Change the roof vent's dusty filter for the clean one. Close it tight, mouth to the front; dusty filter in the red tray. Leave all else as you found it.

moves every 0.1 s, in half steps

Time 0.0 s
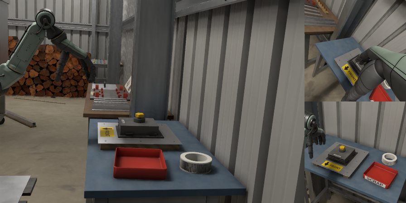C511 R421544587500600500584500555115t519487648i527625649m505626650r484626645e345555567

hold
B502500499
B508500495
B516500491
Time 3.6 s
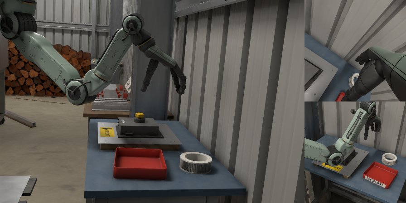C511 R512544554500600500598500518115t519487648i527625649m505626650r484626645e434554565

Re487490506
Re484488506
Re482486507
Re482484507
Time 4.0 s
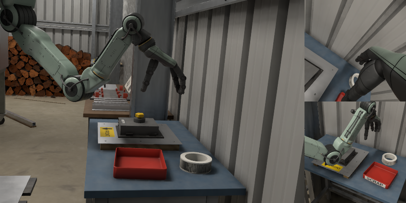C511 R512544554500600500598500518115t519487648i527625649m505626650r484626645e431551566

Re482484507
Re485484507
Re487486506
R500500500e488488505
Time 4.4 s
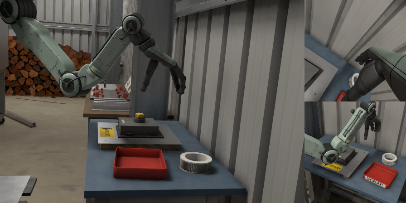C511 R512544554500600500598500518115t519487648i527625649m505626650r484626645e428548568

Re493490504
R500498500
hold
hold
hold
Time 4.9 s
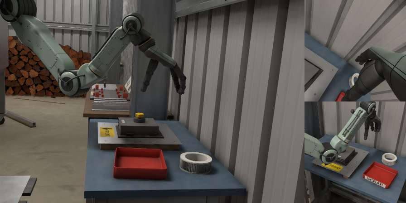C511 R512544554500600500598500518115t519487648i527625649m505626650r484626645e427546568

R490512522500514500500t500502501i500498501m500498500r500498500
R478526545500528500500t500506501i500494501m500494500r500494500
R467538566500540500500t500509501i500491501m500491500r500491500
R463544577500548500500t500510500i500490500m500489500r500490500
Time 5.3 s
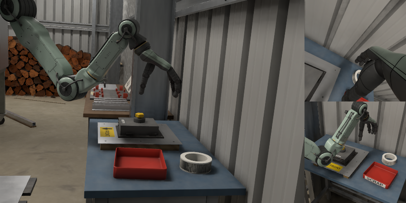C511 R508549562500600500600500498107t520493649i527619650m505620650r484620645e421554577

R461550581498550501500t500510500i500490500m500489500r500489500
R460550579498550501500t500510500i500490500m500489500r500489500
R460548579500550500500t500511500i500490500m500489500r500489500
R461548581500550500500t500511500i500490500m500489500r500489500
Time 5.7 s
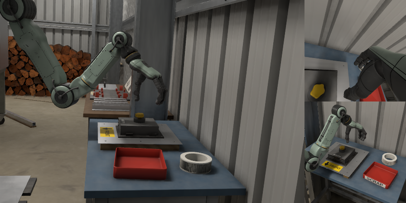C511 R500560580501600500592499460081t520506649i527605650m505606650r484606645e410565594

R463548579500550503500t500511500i500490500m500489500r500489500
R465546575500546503500t500511500i500489500m500489500r500489500
R471538559500536503500t500510500i500489500m500490500r500490500
R480526541501524502500t500508500i500495500m500495500r500495500
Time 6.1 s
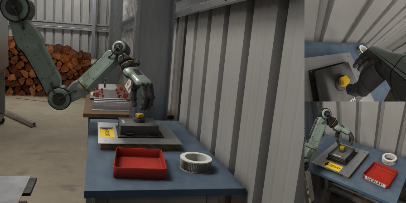C511 R492570596500600500572500431054t520519649i527592650m505592650r484593645e402569605

R490512519500512500500t500502500i500497500m500497500r500497500
Rt500498500m500499500
R500500500501500502500t500504499i500495499m500497499
Rt500501500i500499500m500499500r500499500
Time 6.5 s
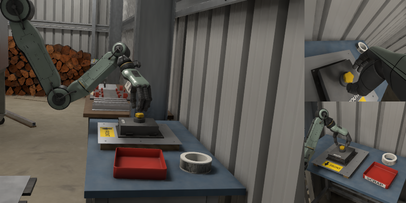C511 R491572599500600500568500427048t520522649i527588650m505589650r484590645e401569606

R500502500t500503500i500498500
R503516500t500500501i500502500
R503532500t500501500i500498500m500499500r500498500
R502536499t500504500i500496500m500495500r500495500
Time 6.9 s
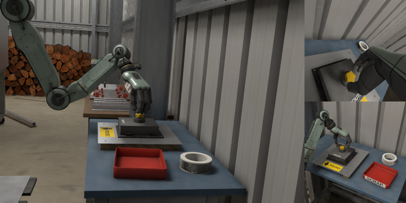C511 R491575599500600500568500427045t520524649i527588650m505589650r484589645e400570606

R502532499t500505499i500497500m500499500
R502518499t501517497i500491498m500496499
Rt500501500i500499500m500498500
R500500500t500506499i500495499m500497499r500497500
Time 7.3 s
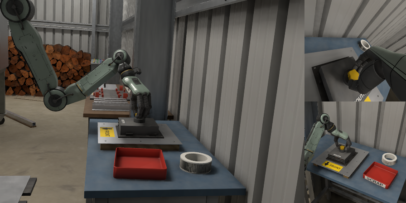C511 R491580598500600500568500427033t520531648i527582649m505584649r484584645e397571606

Rt501513497i500491498m500496499r500495500
Rt502526492i500484496m500493498
R500498500500494500500t504534488i499480494m500491498
R502498499500464500500t504533488
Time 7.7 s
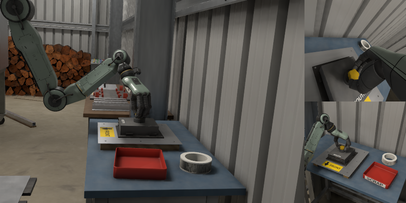C511 R491580599500600500570500428027t520534647i527582650m505579648r484580645e397571605

R502498496500432500500t504535487i499476493m500492498r500497500
R502498496500418500500i500475493r500496500
R503500497500416500500t499534487i500474492r500497500
R504500499502416499500t495533486m501495498
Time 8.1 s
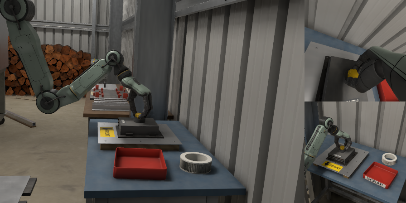C511 R491580598499600499597501476025t527535648i526582650m504576648r484576645e392573600

R503500500502416499500
R503500500502428499500t495534486
R503500497502460499500
hold
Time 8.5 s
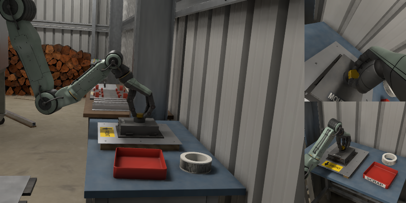C511 R491580598500600500597500525026t521535648i526582650m505578648r484576645e394573594

R503500497500498500500
hold
Rt499523492i500483495m501495498
R503500497500498500500t500505499i500496499m500499500
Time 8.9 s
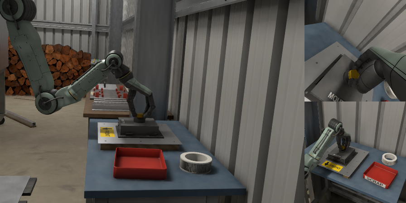C511 R491580598500600500597500526026t521535648i527582650m505578649r484576645e394572594

Rt500499500i500501500m500501500
Rr500501500
R506500500t500500499i500501500m500501500r500502500
R517500504500502500500i500501500m500501500
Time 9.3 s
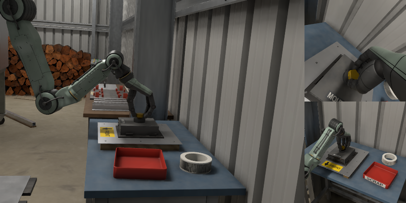C511 R492580598500600500596500526031t521531648i527583650m505579649r484577645e394572594

R530498504t499498500i500504500m500504500r500504500
R536498490t499496500i500507500m500508501r500510500
R541500480t497500500i500505500m500508501r500511500
R550502491t497506499i500502500
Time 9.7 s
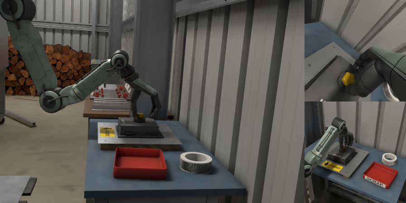C511 R498579596500600500597500526053t520515649i527589650m505587649r484586645e400570593

R549502511t499510499
R533500535t502511499
R512498551t505510500
R486500549t507506500
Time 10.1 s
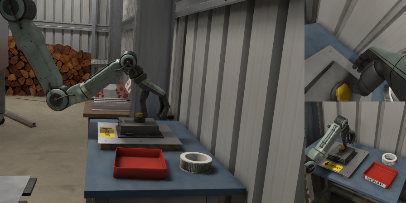C511 R506579601500600500597500526041t514528647i527589650m505589650r484589645e405568595

R465502533500500500500t508500501
R454502511t505495501
R454502487t502491502
R466504466t498489502
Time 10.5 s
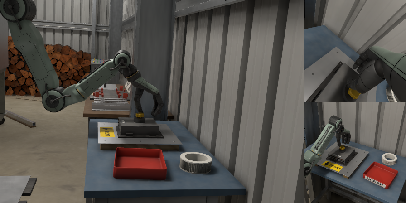C511 R498579605500600500597500526037t527533647i527589650m505589650r484589645e399571596

R485504452t494488502
R511504451t490489501
R533504461t489495500
R548502485t488504499
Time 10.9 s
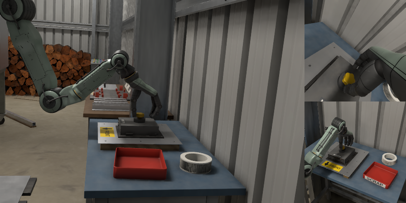C511 R498579596500600500597500526057t522513649i527589650m505589650r484589645e400570593

R549502511t492509499
R533500535t496511499
R512498548t501510499
R485500547t506508500
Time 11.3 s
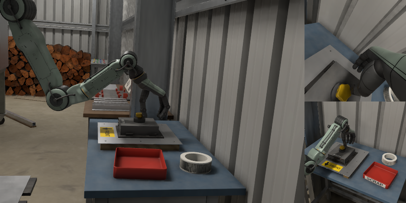C511 R506579601500600500597501526045t508525647i527589650m505589650r484589645e405567595

R465502536t510502501
R452504515t510495502
R451504489t509489503
R462506465t504484503
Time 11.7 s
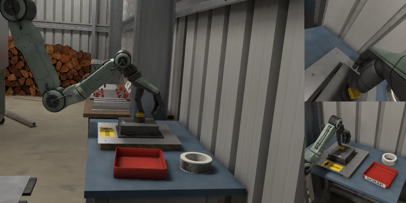C511 R498579605500600500596500526034t525536647i527589650m505589650r484589645e399570596

R484506451t497483502
R511504451t492486501
R534502463t491494500
R548500488t490502500
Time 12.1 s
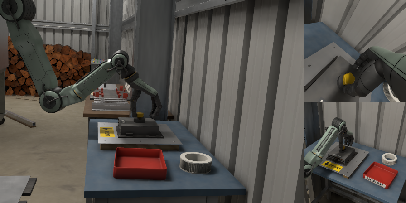C511 R498580596500600500597500526058t524511649i527589650m505589650r484589645e400570593

R547500512t492508499
R532500534t496513499
R514500546t502514500
R489500549t508512500
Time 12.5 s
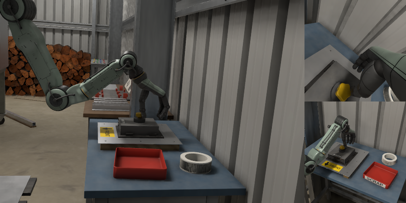C511 R505579600500600500596500526048t507522647i527589650m505589650r484589645e405567595

R465502538t513506501
R451504516t513498502
R450506491t510491503
R462506465t504487503
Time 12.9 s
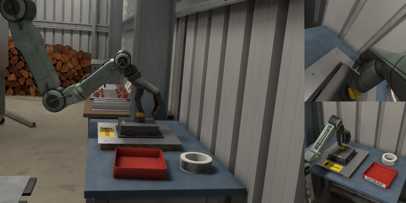C511 R498579605500600500596500526034t526535647i527589650m505589650r484589645e399570596

R484504451t497485502
R512504453t493487501
R534502463t491493500
R546500486t490503499
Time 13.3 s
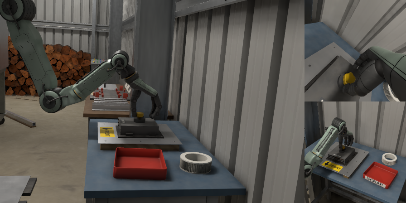C511 R498580596500600500597500526059t526511650i527589650m505589650r484589645e400570593

R549500511t490510499
R536500535t494515499
R513498549t501515499
R486500549t507512500
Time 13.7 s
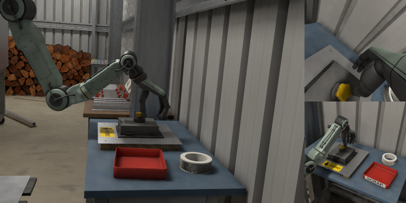C511 R505579600500600500596500526046t508524647i527589650m505589650r484589645e405567595

R466502537t511505501
R452504515t512497502
R450506491t509490502
R462506465t504485503
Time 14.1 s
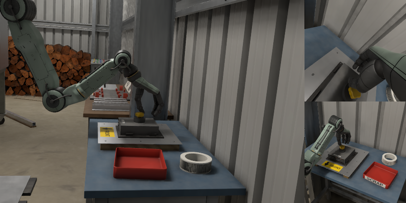C511 R498579605500600500596500526033t526537647i527589650m505589650r484589645e399570596

R484504451t497483502
R511504451t492486502
R534504463t491493501
R548500488t490502500
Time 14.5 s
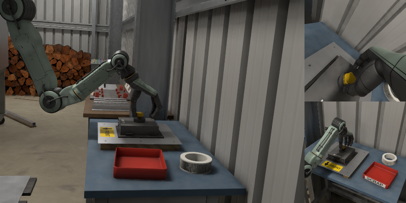C511 R498580596500600500597500526058t525512650i527589650m505589650r484589645e400570593

R547498512t491509499
R533500535t496512499
R511500546t502510499
R485500547t506507500
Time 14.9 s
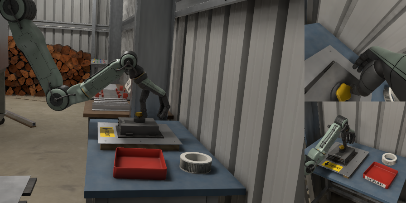C511 R506579601499600500596501526044t511526648i527589650m505589650r484589645e405567595

R466502534t508500501
R452504512t507494502
R450504488t504490502
R465506462t499489501
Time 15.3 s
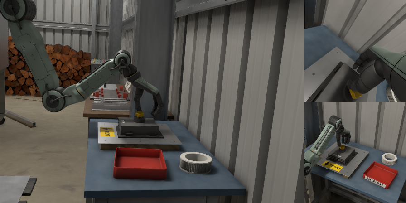C511 R497579605500600500597500526041t525529649i527589650m505589650r484589645e399571596

R479502454t496492500
R480498467t494497500
R478496487t495501500
R483498499t498502500
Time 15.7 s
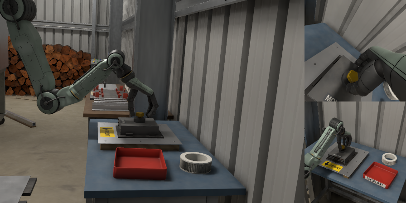C511 R492579598500600500597500526050t520520649i527589650m505589650r484589645e395572594

Rt499503500
Rt500503500
hold
hold
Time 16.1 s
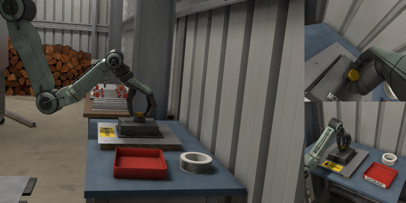C511 R491579598500600500597500526047t519523649i527589650m505589650r484589645e395572594

hold
R500498503
hold
hold
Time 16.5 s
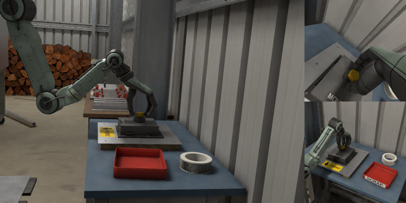C511 R491579599500600500597500526046t519523649i527589650m505589650r484589645e395572594

Rt500501500i500498500r500499500
Rt500505500i500495500m500496500r500496500
Rt500508500i500492500m500493500r500492500
Rt500511500i500490500m500490500r500490500
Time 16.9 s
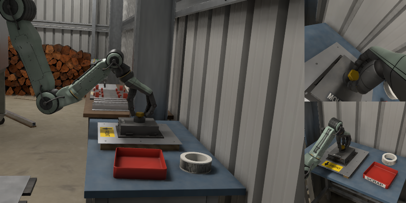C511 R491579599500600500597500526035t519529649i527583650m505584650r484584646e395572594

Rt500511500i500489500m500489500r500489500
R500500500500494500500t500501499i500498499m500501500r500495500
R500500500500464500500t501510497i500493498m501501499r500498500
R500500497500432500500t502521493i500488496m501498498
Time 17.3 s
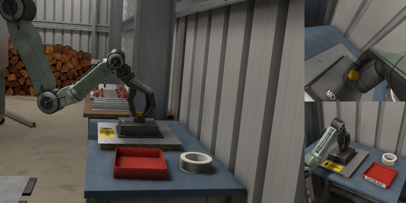C511 R491579599500600499590500544030t519532649i527581650m505581649r484577646e396571593

R500498497500416500500t503528491i500484495m501494498
R500498497501412502500t503525492i499483495m500494498
R502494499501434502500t503526492i499481494m500492498r500498500
R503490500501470502500t503525492
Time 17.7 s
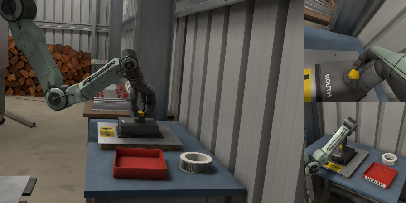C511 R491578598500600500554500584027t520534648i527581650m505580649r484576646e407566587

hold
R500496500t502522493i499483495m500494498
Rt502517495i499486496m500496498
hold
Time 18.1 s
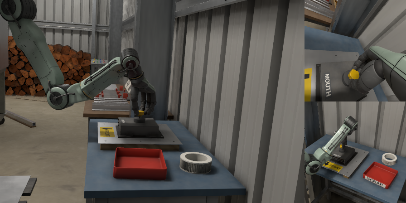C511 R491577598499600500553500585027t520534648i527581650m505579649r484575646e409565587

hold
R497490505t502518495
R492474512499502498500
R482474531
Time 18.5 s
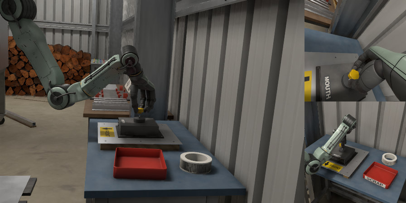C511 R490574600500600499554500584027t520533648i527581650m505579649r484575646e409565587

R469488556500502500500
R459498572501504502500
R456500578t502521494i500484495m501495498
R456506578500504500500t503523493i500483495m501494498
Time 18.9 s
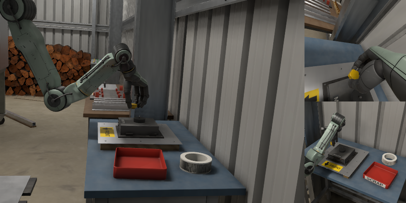C511 R482573616500600499556501583027t520533648i528580650m505579649r484575646e403568594

R459518572500504500500t503526492i499481495
R468540554
R481566533503502500500
R492578515i499481494m500493498
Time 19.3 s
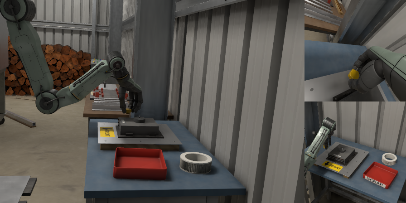C511 R476584627499600500558500581027t520534648i527581651m505579649r484575646e392573599

R498576504502502499500t503523493i500482494m500494498
R500562500t503526492i500481494m500493498
R499540498t503525493i500482495m501494498
R499520498t501512497i499491498m500497499
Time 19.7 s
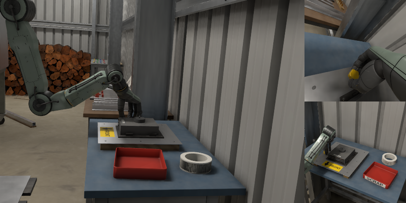C511 R475596627500600500559500581027t520534648i528580650m505579649r484575646e385576599

R500506500500502500500t500499500i499500500m500501500
Ri499501500r500501500
R500502500m500501500
R500502500500498500500t500500499i500501500m500501500r500502500
